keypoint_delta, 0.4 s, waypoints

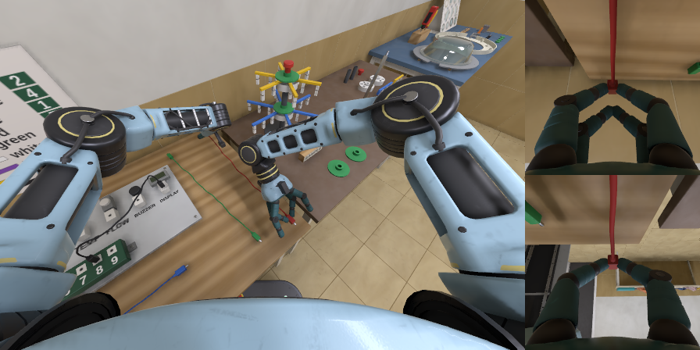R 84 481 194, 47 69 -55, 76 0 65, 8, tips 18 -11 131, 19 13 130, -19 56 133, -19 -58 132. L -238 478 573, -47 68 56, -77 0 -64, 7, tips 18 11 130, 19 -12 130, -19 -4 130, -19 5 130. Base. Camera 560, 0 81 58, 100 0 0

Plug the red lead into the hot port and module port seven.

R488388473537506540517506537t500516493i500474486m500500500r500500500 L428386418484510459464510457t500478489i500535476m500533475r500467475 B500500500
